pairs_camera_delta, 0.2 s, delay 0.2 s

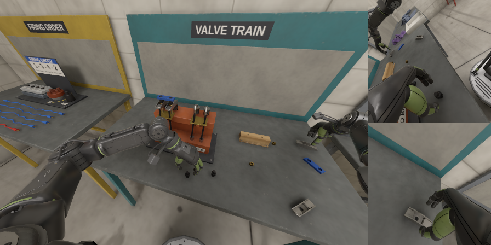R 668 85 638, -1 77 64, 53 -54 66, 53, tips 15 13 125, 24 80 125, 6 81 125, -10 40 66, -21 39 60. L 14 194 509, -1 76 64, -97 -15 17, 47, tips 15 -16 125, 23 -78 126, 7 -78 125, -10 -40 66, -22 -39 59. Base. Camera 535, 0 -77 -64

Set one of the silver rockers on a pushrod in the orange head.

R: position x=+0 y=+6 z=+4 rotation rx=+0.0 ry=+0.1 rz=-0.2 grip=+1 thumb thumb_x=+0 thumb_y=+0 thumb_z=+0 index index_x=+0 index_y=+0 index_z=+0 middle middle_x=+0 middle_y=+0 middle_z=+0 ring ring_x=-1 ring_y=+0 ring_z=-1 little little_x=+0 little_y=+0 little_z=+0 | L: position x=+0 y=+0 z=+0 grip=-1 thumb thumb_x=+0 thumb_y=+1 thumb_z=+0 index index_x=+0 index_y=+0 index_z=+0 middle middle_x=+0 middle_y=+1 middle_z=+1 ring ring_x=+0 ring_y=+0 ring_z=+0 little little_x=+0 little_y=+0 little_z=+1 | base forward=+0 left=+0 turn_left=+0.0
